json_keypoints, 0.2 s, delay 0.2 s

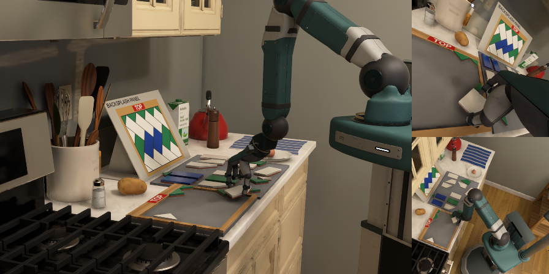R 202 -410 47, 9 1 -100, 17 -99 0, 34, tips 16 12 124, 15 76 125, 6 45 63. Base. Camera 1090 973 540, -48 -85 -20, -87 48 3
{"arm": {"points": [191.3, -411.3, 166.7, 197.1, -383.4, 47.2, 206.3, -436.1, 47.3], "thumb": [15.8, 12.0, 124.4], "index": [15.4, 76.3, 125.4], "middle": [6.3, 44.7, 62.9]}, "base": [0.0, 0.0, 0.000]}

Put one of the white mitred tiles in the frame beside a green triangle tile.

{"arm": {"points": [190.8, -412.4, 159.4, 198.2, -392.1, 39.8, 204.7, -429.9, 39.9], "thumb": [17.0, 24.0, 123.3], "index": [16.4, 65.0, 123.6], "middle": [6.4, 44.8, 62.9]}}
